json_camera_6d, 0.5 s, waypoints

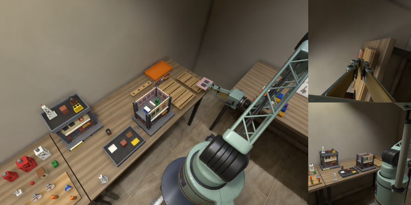R 433 -128 1176, -71 -51 49, 15 56 81, 5. Base. Camera 930, 1 -60 -80
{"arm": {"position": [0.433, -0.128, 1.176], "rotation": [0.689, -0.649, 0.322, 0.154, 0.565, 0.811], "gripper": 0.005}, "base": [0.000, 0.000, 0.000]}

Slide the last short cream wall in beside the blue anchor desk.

{"arm": {"position": [0.437, -0.142, 1.150], "rotation": [0.409, -0.913, 0.003, 0.615, 0.278, 0.738], "gripper": 0.000}, "base": [0.001, 0.000, 0.001]}
